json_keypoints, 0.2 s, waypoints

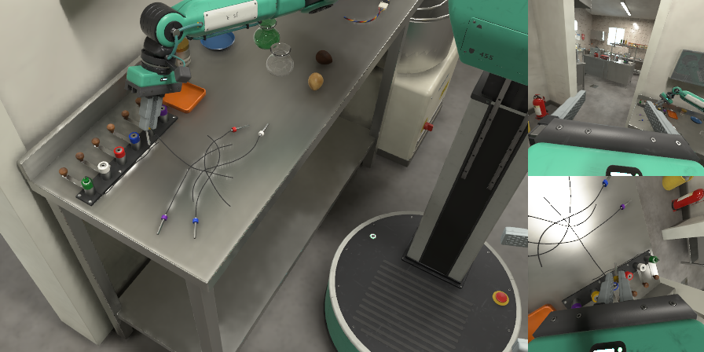R 354 -642 955, 46 1 -89, 87 -19 45, 11. L 575 65 1306, 35 -93 -7, -94 -35 -2, 110. Camera 909 -22 1782, -53 -32 -78, -52 85 0
{"right": {"points": [298.4, -642.8, 1060.9, 340.6, -638.6, 947.7, 367.3, -644.5, 961.6]}, "left": {"points": [532.9, 177.0, 1314.3, 514.6, 42.1, 1304.4, 636.2, 88.1, 1306.8]}}

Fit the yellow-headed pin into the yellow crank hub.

{"right": {"points": [295.2, -643.4, 1065.4, 338.3, -647.6, 953.1, 356.3, -648.4, 961.8]}, "left": {"points": [532.6, 177.8, 1314.3, 514.3, 43.0, 1304.4, 635.9, 89.0, 1306.9]}}
